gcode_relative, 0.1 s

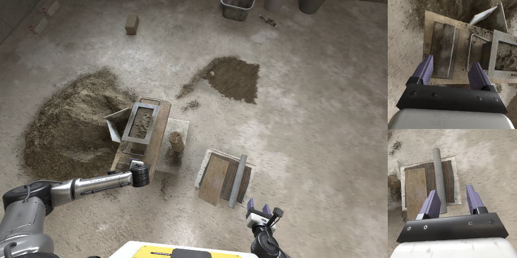R 161 -285 406, 69 -20 -69, -27 -96 0, 56. L 278 335 352, 23 59 -78, 97 -13 19, 76. Base. Head 5 69. Camera 216 4 1144, 36 3 -93, 8 -100 0

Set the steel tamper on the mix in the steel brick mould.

T2 G91 G1 X0.8 Y10.2 Z-14.1
